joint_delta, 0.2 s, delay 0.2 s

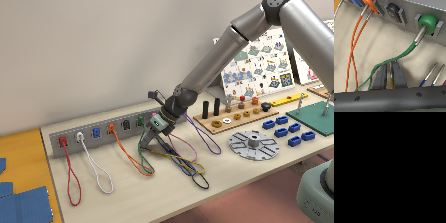R joints 94 54 36 105 14 2 -35, 360 -519 30, 55 -25 -80, -73 -60 -32, 12. Torso joints 529. Camera 663 232 606, -40 -77 -49, -89 46 0

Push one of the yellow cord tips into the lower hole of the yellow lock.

R502530519481498499500501
